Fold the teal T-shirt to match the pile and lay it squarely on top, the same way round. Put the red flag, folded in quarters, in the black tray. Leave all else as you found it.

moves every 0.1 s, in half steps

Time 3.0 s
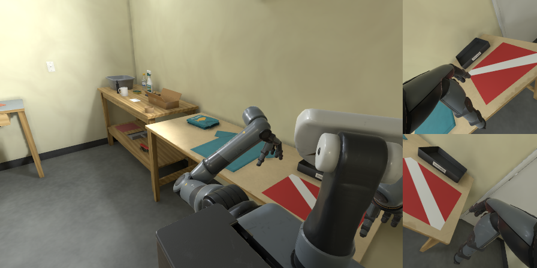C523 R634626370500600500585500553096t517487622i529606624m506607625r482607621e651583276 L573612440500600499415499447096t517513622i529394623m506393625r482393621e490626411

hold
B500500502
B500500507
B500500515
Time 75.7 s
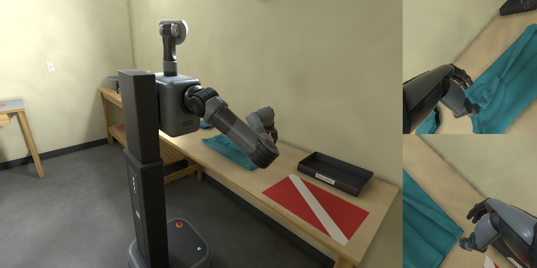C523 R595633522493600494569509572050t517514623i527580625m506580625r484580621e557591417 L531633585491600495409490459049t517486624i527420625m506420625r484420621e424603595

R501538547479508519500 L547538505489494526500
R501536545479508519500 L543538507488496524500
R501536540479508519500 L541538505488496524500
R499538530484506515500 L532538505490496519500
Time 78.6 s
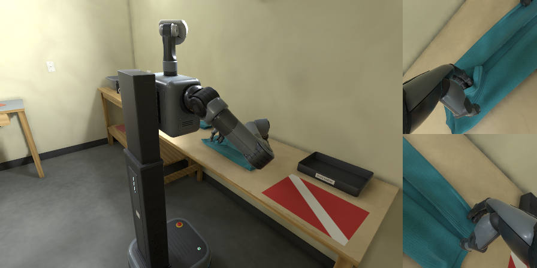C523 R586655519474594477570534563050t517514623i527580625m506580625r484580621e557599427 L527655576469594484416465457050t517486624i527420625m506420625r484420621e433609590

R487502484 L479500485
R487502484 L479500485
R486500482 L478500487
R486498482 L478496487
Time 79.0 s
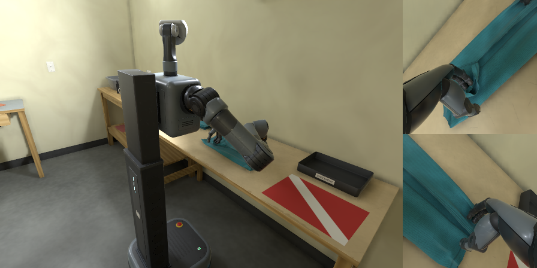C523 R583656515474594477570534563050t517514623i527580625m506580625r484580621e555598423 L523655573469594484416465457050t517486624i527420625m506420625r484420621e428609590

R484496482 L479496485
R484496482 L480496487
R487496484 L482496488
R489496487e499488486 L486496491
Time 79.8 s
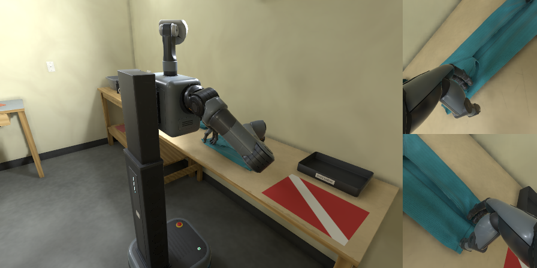C523 R579654510474594477570534563050t517514623i527580625m506580625r484580621e553595417 L516654569469594484417465457050t517486624i527420625m506420625r484420621e423608589

hold
L500500500
hold
R500498500 L500498500
R501484497503498497500 L499486503503502497500
R502468495504496494500 L497470508503506492500
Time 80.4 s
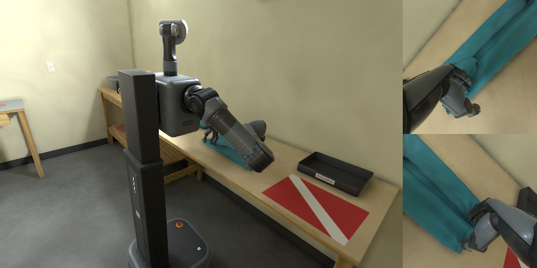C523 R579653510475594478569533564050t517514623i527580625m506580625r484580621e553595416 L516652569470594485416466457050t517486624i527420625m506420625r484420621e423608590

R505454491508494493500 L496456512505510490500
R510446492510492492500 L500448517506510489500
R517444495513488489500 L505448524507512484500
R523448499516484487500 L511450528505516481500
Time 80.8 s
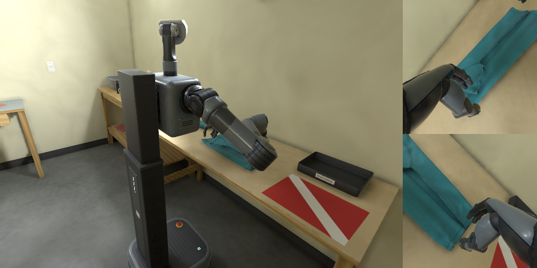C523 R581643509482597483568525569050t517514623i527580625m506580625r484580621e553589411 L517643572477597490411475462050t517486624i527420625m506420625r484420621e419604592

R527452502516482487500 L513452533507518480500
R529454503516482487500 L516454535507516480500
R529460503516484487500 L517460532505514481500
R524468501515486488500 L515466528504512483500
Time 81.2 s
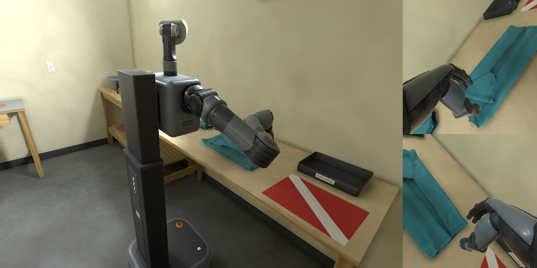C523 R588632510495600495558507581050t517514623i527580625m506580625r484580621e552583405 L521632581493600497404493474050t517486624i527420625m506420625r484420621e414598595

R518476502510490492500 L510476520504508488500
R512484502507494495500 L505484513503506492500
L503492507
R502498499
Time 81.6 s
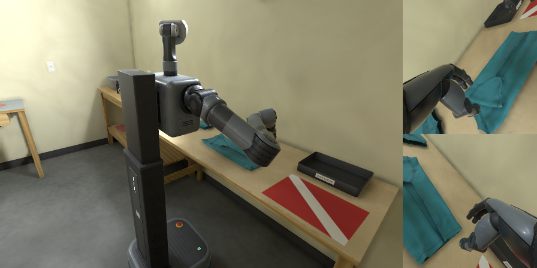C523 R591628510500600500554500584050t517514623i527580625m506580625r484580621e551581403 L523628584499600500402499479050t517486624i527420625m506420625r484420621e412596596

hold
R500500500 L500500500
Rt500504500i500497500m500497500r500497500 L502500499t500496500i500503500m500503500r500503500
R495502498500494500500i500498500m500499500r500495500 L514502492500506500500t500495500i500505500m500505500r500504500
R490502495500484500500t501516498i499492499m500496499 L529502482500514500500t500496500i500502500m500501500
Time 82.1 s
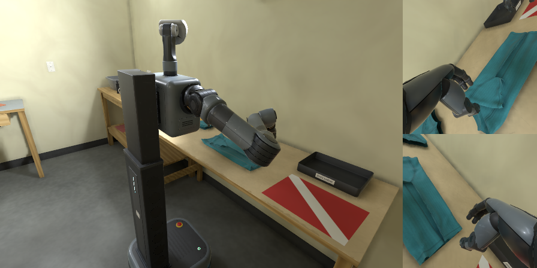C523 R591628510500600500552500585046t517516623i526578625m506578625r485578621e551580403 L524628583500600500402499481045t517484624i526423625m506422625r485423621e413597596

R486504493500478500500t500501500i500499500m500499500 L545502472500520500500t501486498i499507499m500503499r500502500
R484506491500472500500t501512498i499493499m500495499 L557502465500524500500t500497500i500502500m500501500
R482506492500470500500t500495501i500501501m500498501 L563502462500526500500t500489498i499507499m500505499
R481506490500470500500 L563502464499526498500t499506501i500498501m500501501
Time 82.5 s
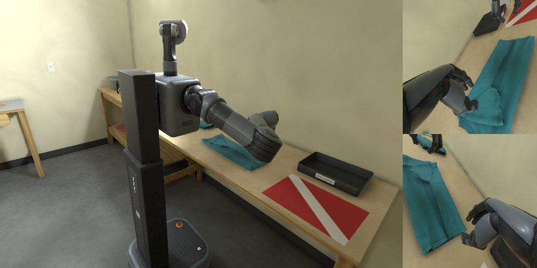C523 R588629509500600500537500593033t517525622i526573624m506575624r485575621e551575401 L534629577499600500400499496034t518476623i526427624m506424624r485424621e427599599

R481506490500470500500 L561502463499526498500
R482506492501470502500i500501500 L561502463500526500500
R481506490501470502500 L561502463500526500500i500499500
R481504490500468500500 L563502462499526498500
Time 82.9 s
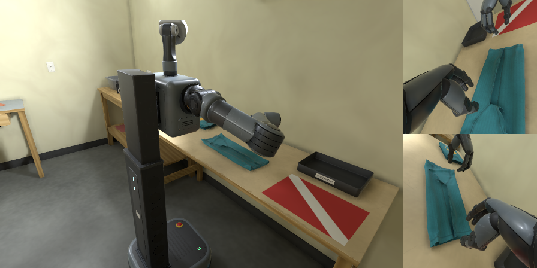C523 R584631507500600500514500599040t517519624i526575625m506575625r485575621e552569399 L548629569499600500401499516039t517481624i526425625m506425625r485424621e443600599

R481506490500468500500 L561502463499526498500
R482506492500470500500 L561502463499526498500
R482506492500470500500 L561502463499526498500
R482506492500470500500 L560504461500526500500
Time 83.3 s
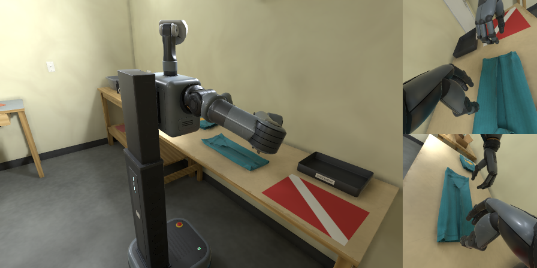C523 R579632505500600500487500599040t517519624i526575625m506575625r485575621e552567399 L563630559500600500407500538039t517481624i526425625m506425625r485424621e458598597

R484508493500470500500 L559506458500526500500
R485510495500470500500 L557508454499526498500
R484510498501474502500 L556512450499526498500
R486514501499478503500 L554516446500526500500
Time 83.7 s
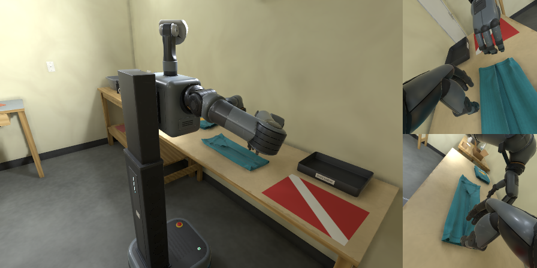C523 R576634504500600501468499595040t517519624i526575625m506575625r485575621e553570401 L575632551499600500416500554039t517481624i526425625m506425625r485424621e473595592

R488516503498482501500 L552518441500526500500
R490518506500482500500 L549522438499526498500
R490522506500482500500 L547526439501526497500
R490524508500482500500 L543530440501526497500
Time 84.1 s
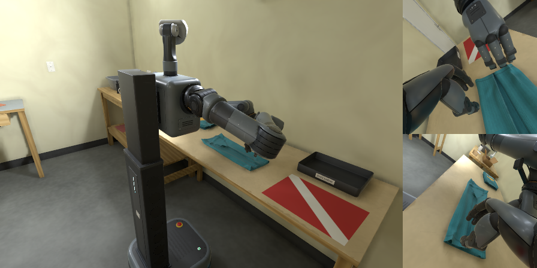C523 R573638505499600500453499588040t517519624i526575625m506575625r485575621e555574404 L587637536499600500430500572039t517481624i526425625m506425625r485424621e488592582

R492528507500482500500 L542534443499526498500
R491534506500484500500 L538538449500524500500
R493538505 L526540462500514500500
R497540503500496500500 L515542477
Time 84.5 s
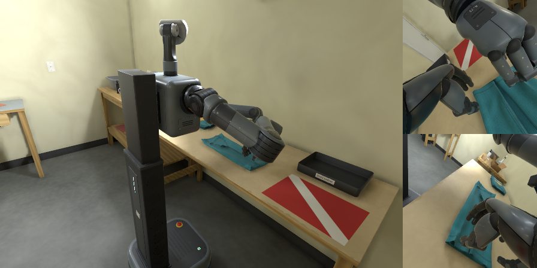C523 R571646506499600500443499582040t517519624i526575625m506575625r485575621e556580408 L595646524499600500443500582039t517481624i526425625m506425625r485424621e498589568

R499534503 L505536491
R498526501 L502526499
R498514501 L501514502
L500504500
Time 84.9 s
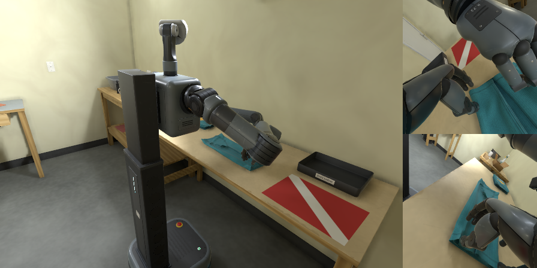C523 R571652506499600500443500582040t517519624i526575625m506575625r485575621e555583409 L596652523500600500443500582039t517481624i526425625m506425625r485424621e499590565

hold
R500500500
L498500501
R498504501 L498506501
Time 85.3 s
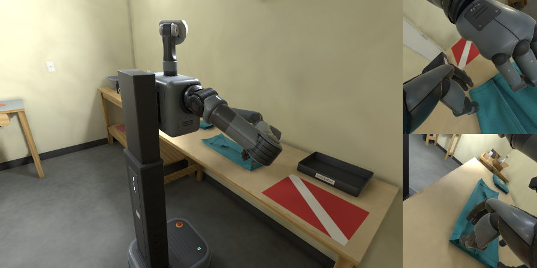C523 R571652506499600500443499582040t517519624i526575625m506575625r485575621e555583409 L596652523500600500443500582039t517481624i526425625m506425625r485424621e499590565

R498510501 L498510501
R499516503 L498516501
R497518503 L497518503
R499518503 L497518503
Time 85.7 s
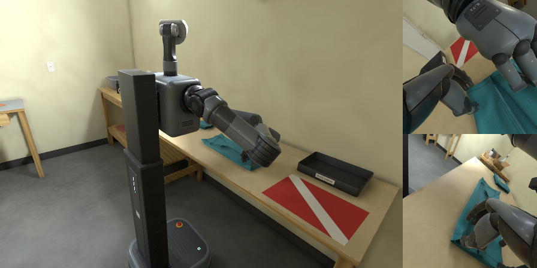C523 R571656507499600500443499582040t517519624i526575625m506575625r485575621e555585410 L595656524500600500443500582039t517481624i526425625m506425625r485424621e499591564

R499516503 L498516501
R499510503 L498510501
R498506501 L498506501
hold
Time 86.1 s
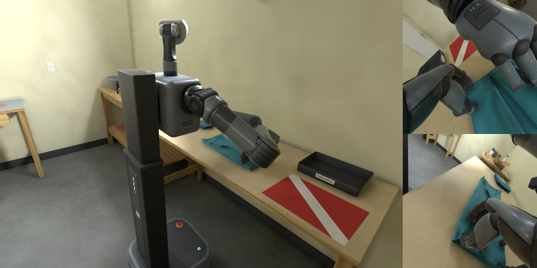C523 R570658507499600500443499582040t517519624i526575625m506575625r485575621e555587411 L595658524500600500443500582039t517481624i526425625m506425625r485424621e499591563

hold
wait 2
R500506500 L500506500
R500512500 L500510500e505492502
R500512500 L499512498e506490504
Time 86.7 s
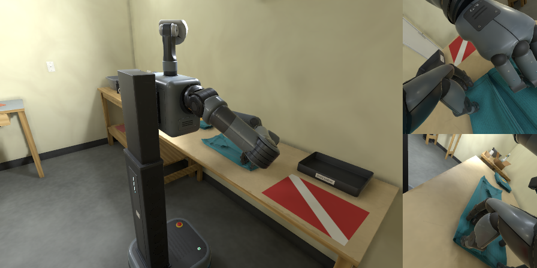C523 R570659507499600500443499582040t517519624i526575625m506575625r485575621e554587411 L595659524500600500443500582039t517481624i526425625m506425625r485424621e499591563

R500512500 L500512500e504494500
hold
Li500499500m500499500
Rt499500500m500501499 L501508502
hold
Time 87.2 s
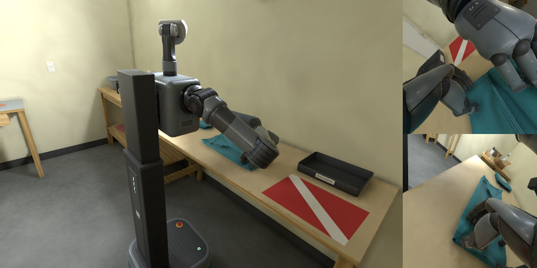C523 R570659507500600500443500582040t517519623i526575625m506574625r485575621e555588411 L595660524500600500443501582039t516481624i526426625m506425625r485424621e500590563

Rt499502500i500497500m500497500r500497500 Lt501496500i500502500m500503500r500503500
R499510503t500505501i499494500r500495500 L499508503t500494500i500505500m500505500r500505500
R498510505m500496501 L498508505
R494510507t500505500i499494500m500495500r500495500 L496508506t500494500i500505500m500505500r500505500
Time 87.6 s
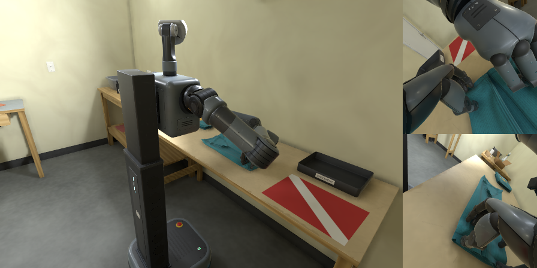C523 R570659508500600500443500582036t517519624i526570625m506571625r485571621e555588411 L595660524500600500443501582031t516477624i526429625m506430624r485429621e499590564

R494510507t500501499i499494500m500495500r500495500 L497508508t500494500i500505500m500505500r500505500
R494512507i499494500m500495500r500495500 L497508508i500505500m500505500r500505500
R492510507i499494500m500495500r500495500 L497508508t501494500i500505500m500505500r500505500
R492510507i499493500m500495500r500495500 L498508507t501494499i500505500m500505500r500505500
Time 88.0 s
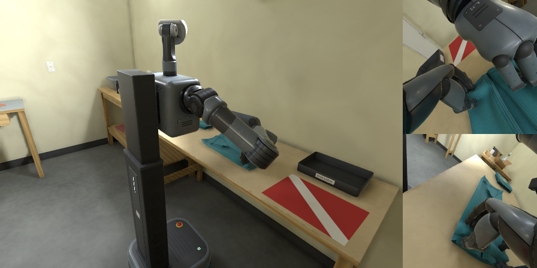C523 R569659509500600500443500582031t516517623i525563625m506564624r486564621e555588412 L594660525500600500443501582021t516472624i525434625m506435624r486435621e499590565

R495510509t501502500i499494500m500495500r500495500 L498508507t500494499i500505500m500505500r500505500
R494510507i499494499m500495500r500495500 L497508508t500494500i499506500m500505500r500505500
R494510507i499493499m500496500r500495500 L497508508i499506500m500505500r500505500
R494510507m500496500r500495500 L497508508t500495500i499506500m500505500r500505500
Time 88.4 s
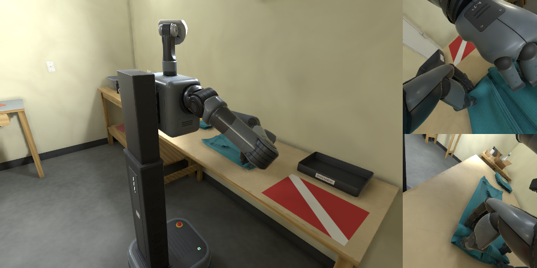C523 R568659511500600500443500582025t516515624i524555625m506558624r486558621e555589413 L593660526500600499443501582011t516467624i525439625m506441625r486441621e498591566

R494510507i500495500m500496500r500495500 L497508508t500494499i499507499m500505500r500505500
Ri500495500m500496500r500495500 Lt500493499i499507499m500505500r500505500
Ri500496500m500496501r500495500 Li499507499m500506499r500505500
Ri500496499m500496500r500495500 Lt501498499i499507499m500506499r500505500
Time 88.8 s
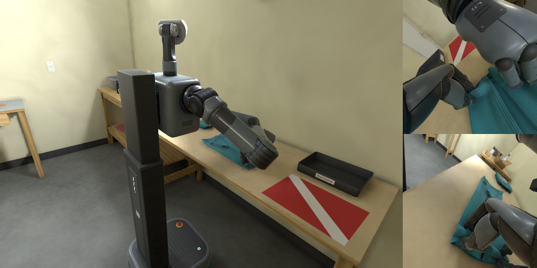C523 R567659512500600500443501582021t516515624i524550625m506553625r487552621e555590413 L593660526500600499443501582005t516465624i524444625m506445625r487447621e498591567

Rm500495500r500495500 Lt501497499i500502499m500502499r500505500
Rm500495500r500496500 Lt502483495i499509497m500505498
Rt501516498i500496499m500498499 Lt504469488i499515493m500508496
Rt502531494i499489496m500495497 L500508504t506461481i498521490m500511494
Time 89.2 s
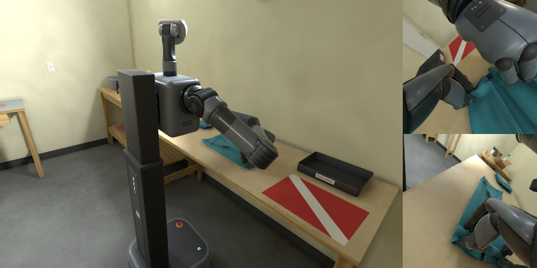C523 R567659512500600500443501582013t516519623i524547624m506549624r487548621e555590413 L593660526500600500443500582002t516464624i524445625m506446625r487451621e498591567

Rt504542487i498481491m500492495 L500508504r500501500
Rt505537486i499482490m500490495 Li498521490
Rm500489495
Rt505535486m500488494 Lm500512494
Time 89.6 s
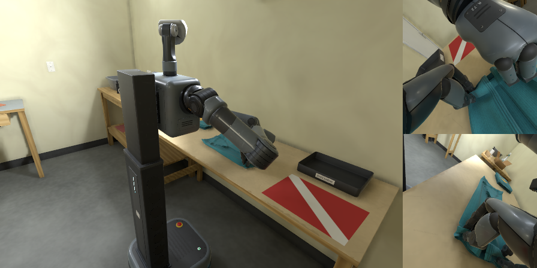C523 R567659512500600500443500582002t516529622i523546623m506548624r487548621e555590413 L593660526500600500443500582001t516463624i524445625m506446625r487452621e498591567

Rt505535486m500488494
Lt506463481
hold
R496504501 L500504504
R497498503500500500500 L497498508
R496490506 L495488510
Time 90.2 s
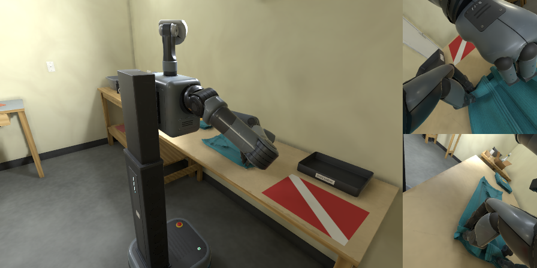C523 R567659512500600500443500582002t516530623i523547624m506549625r487548621e555590413 L593659527500600500443500582001t515463624i524445625m506446625r487452621e497591568

R492478507498500501500t505535485 L493476514497502499500
R489470511497500499500 L488470518
R488466518 L484466519497500497500
R485464523497500499500 L484464524
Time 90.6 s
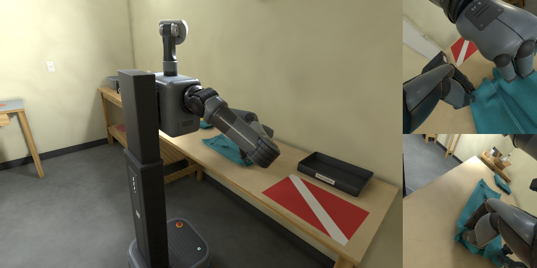C523 R565653514501600499443502582002t516530623i523547624m506549625r487548621e556588414 L590653530501600498443502582001t515463624i524445625m506446625r487452621e494591575

R481460527497500497500 L481462529497500499500
R478460530497500497500 L480460531497500499500
R476460531497500499500 L476460533495500498500
R476458533497500499500 L476458533
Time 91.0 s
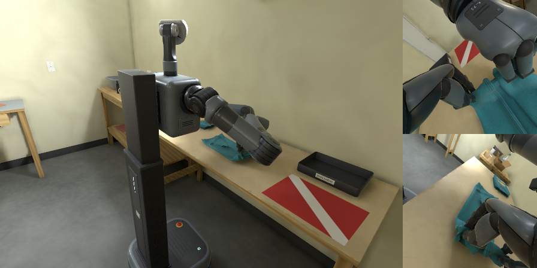C523 R562645520502600497443504582002t516530623i523547624m506549625r487548621e559588418 L587645536503600496443505582001t515463624i524445625m506446625r487452621e488591583

R476458533497500497500 L476460533497500499500e474488538
R476458533497500497500 L476460533497500499500
R476460533497500499500 L476460533496500500500
R475462534496500500500 L477462535495500498500
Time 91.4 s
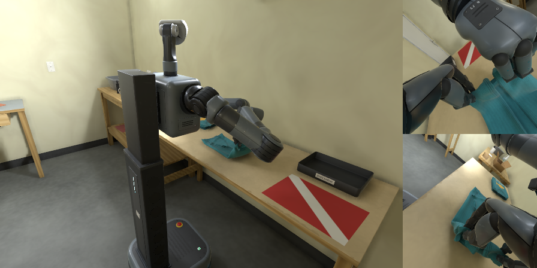C523 R556635528504600494443507582002t516530623i523547624m506549625r487548621e563589425 L581635544504600493443508582001t515463624i524445625m506446625r487452621e482589591

R475462536495500498500 L476462537
R475464536497500497500 L474464538497500499500
R473466536497500497500 L473466536495502498500
R472466539497500497500 L474466538
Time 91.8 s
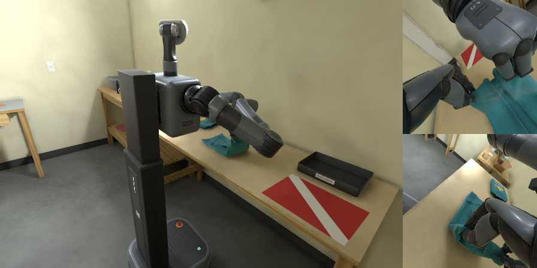C523 R550627536506599491443511581002t516530623i523547624m506549625r487548621e567589435 L575627552507599490444512582001t515463624i524445625m506446625r487452621e475588597

R474466538497500497500 L474468538497500499500
R476468533497500497500 L475470536497500497500
R479472528 L479474530495500498500
R483478522499500498500 L485480523
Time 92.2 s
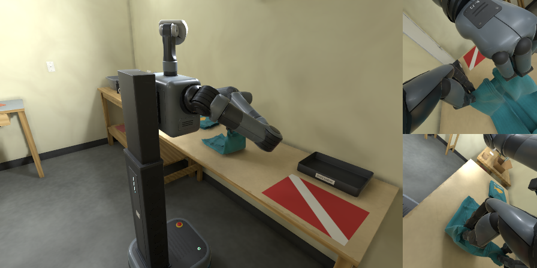C523 R545620544508599488443514581002t516530623i523547624m506549625r487548621e570589446 L570620560509599488444515581001t515463624i524445625m506445625r487452621e468586601

R489486515 L489486515
R495492509 L495492509
hold
R498500501498500501500 L500500500
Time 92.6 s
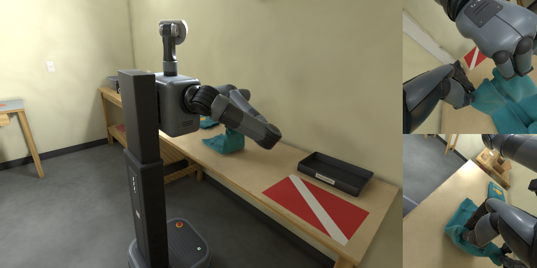C523 R544618546509599488443515581002t516530623i523547624m506549625r487548621e570588449 L569618562509599487444515581001t515463624i524445625m506445625r487452621e467585603

hold
R500500500
hold
hold
R493498509499500498500 L493498509499500498500
